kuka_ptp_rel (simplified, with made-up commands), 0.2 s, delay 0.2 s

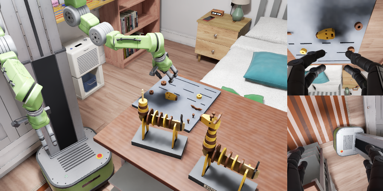R joints 2 -35 95 28 135 127 -47, 387 -194 93, -23 0 -97, -97 1 23, 126, tips 18 -74 147, 18 74 147, -18 74 147, -18 -74 147. L joints 16 -9 64 49 18 -124 33, 472 435 140, -8 41 -91, -98 -19 0, 42, tips 18 29 147, 18 -29 147, -18 -29 147, -18 29 147. Torso joints 801. Base. Camera 1234 -314 855, -62 48 -62, 63 77 -3

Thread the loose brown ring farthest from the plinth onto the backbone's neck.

R: PTP_REL {A1 0.02, A2 0.12, A3 -0.07, A4 -0.07, A5 0.00, A6 0.00, A7 -0.02}
L: PTP_REL {A1 4.64, A2 -2.99, A3 -1.40, A4 2.74, A5 -2.08, A6 4.39, A7 -4.70}
L: GRIP(42.2)
